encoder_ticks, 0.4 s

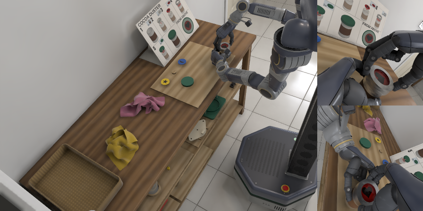R joints 86 25 -83 96 52 -73 -48, 432 -236 901, -1 1 -100, 70 71 0, 56, tips 16 10 124, 24 82 125, 6 82 125, -10 42 56, -22 42 51. L joints -59 23 39 44 86 -34 -37, 433 -234 860, -21 -92 -35, -98 22 0, 49, tips 15 -14 124, 23 -78 125, 6 -79 126, -10 -43 56, -22 -41 51. Torso joints 700. Base. Camera 76 1042 2053, 36 -52 -77, -90 -41 -15
3024,2331,1108,3136,2642,1219,1505,56,16,10,124,24,82,125,6,82,125,-10,42,56,-22,42,51,1380,2306,2490,2550,3027,1663,1624,49,15,-14,124,23,-78,125,6,-79,126,-10,-43,56,-22,-41,51,700,0,0,2048

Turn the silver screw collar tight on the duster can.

3265,2239,852,3242,2316,1321,1919,41,17,42,118,23,65,123,6,66,122,-10,43,55,-21,41,51,1379,2307,2491,2546,3029,1665,1620,34,18,-45,117,23,-61,122,6,-63,121,-10,-42,56,-21,-41,51,701,0,0,2048
